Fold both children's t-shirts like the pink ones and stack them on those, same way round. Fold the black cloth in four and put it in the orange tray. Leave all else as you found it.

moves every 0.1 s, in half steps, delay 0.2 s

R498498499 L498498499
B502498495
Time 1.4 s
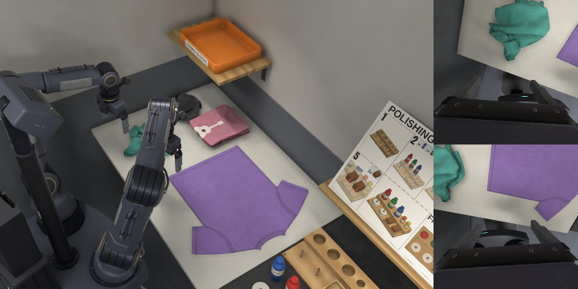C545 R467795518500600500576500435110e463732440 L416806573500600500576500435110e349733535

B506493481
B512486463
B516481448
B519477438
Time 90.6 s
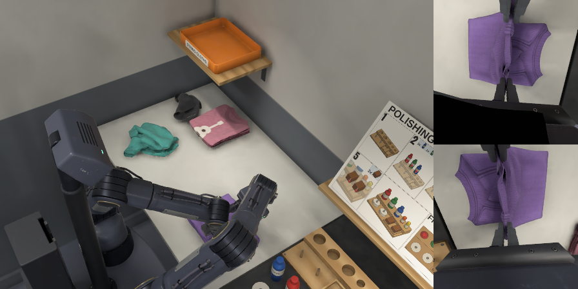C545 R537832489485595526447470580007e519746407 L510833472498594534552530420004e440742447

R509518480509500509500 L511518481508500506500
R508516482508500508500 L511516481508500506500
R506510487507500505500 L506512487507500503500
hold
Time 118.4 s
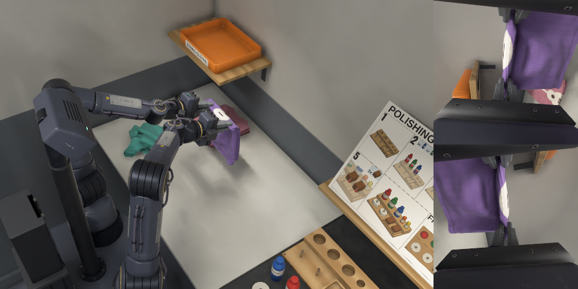C545 R520780551580531552526405517007e465732446 L504780577579531552474595483006e390731523

L499496497 B501560499
B501556499
B501546500
B501536500
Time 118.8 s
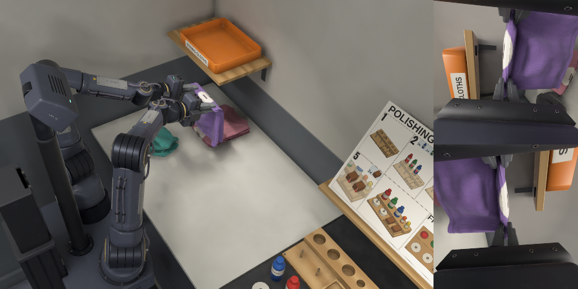C545 R506780574580531552526405517007e450732469 L490780599580531552474595483006e376731546

B501524500
B500510500
hold
hold
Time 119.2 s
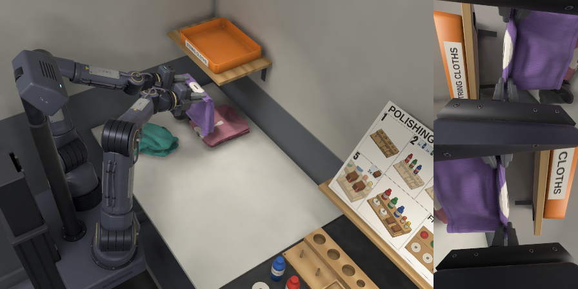C545 R499780585580531552526405517007e442732482 L483780611580531552474595483006e368731559

hold
hold
hold
hold
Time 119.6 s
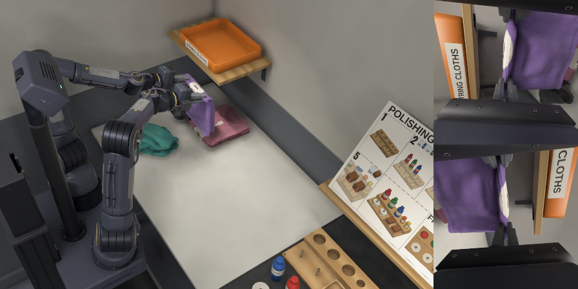C545 R499780585580531552526405517007e441732482 L483780610580531552474595483006e367731560

hold
L499498497
hold
hold
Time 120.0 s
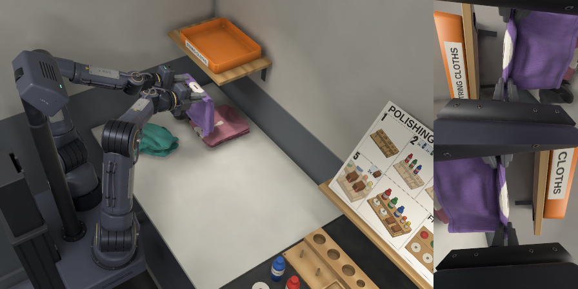C545 R499780585580531552526405517007e441732483 L483780611580531552474595483006e367731560

hold
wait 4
R515506506503498497500 L510502507504498495500
R528512516505498493500 L523508517506498492500
R537514520507500490500 L534516521506500492500
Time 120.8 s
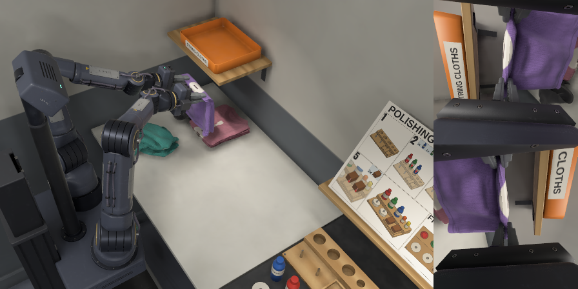C545 R499780585580531552526405517007e441732483 L483780611580531552474595483006e367731560

R533512519507500490500 L533514519507500490500
R533512519507500490500 L531512518507500490500
R531512518508500492500 L532510516506500492500e545508522
R531510520505500493500 L533510519506500492500e537512536
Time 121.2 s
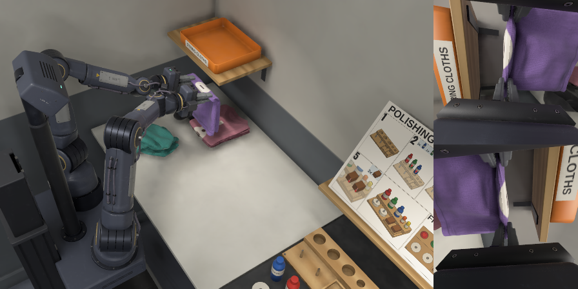C545 R506783589581524553520403514006e442735489 L489783615581524554480597487006e378730559

R533508519505500493500 L532508521506500492500e532516547
R533508519505500493500 L531508520505500493500e525518548
R531508518505500493500 L531506518504500495500e524520545
R531506520 L532506521e526520542
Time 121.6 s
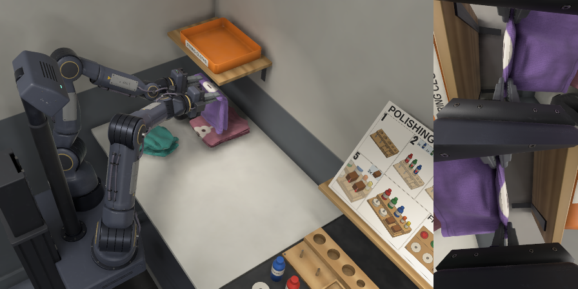C545 R513786594582518554515402510006e444739496 L496786620582518554485598490006e387732565

R531504518502500496500 L531504520502500496500e526518535
R533502519 L531502518e527518529
R533502519 L531502518503502497500
R533502519503500499500 L533502519
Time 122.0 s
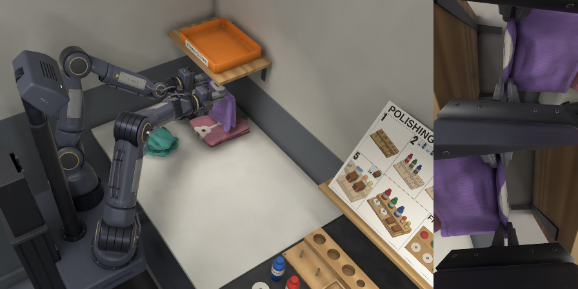C545 R520788598583514554512401508006e447742502 L503788624582515555488599492006e392736574

R531502518 L531502518
R531500518 L533500519
R531500520501500498500 L531500518e529518519
R531500518 L531500518e525522522
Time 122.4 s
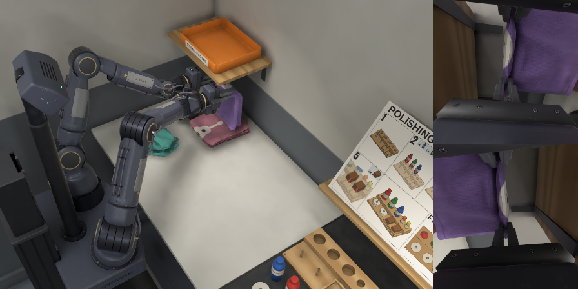C545 R528789603583513554511401507006e450747506 L510789629583513554489599493006e398740578

R531502518 L531500520501500498500e526522520
R531500518 L531500518e529520515
R531500518 L531500518
R531498518 L531500518
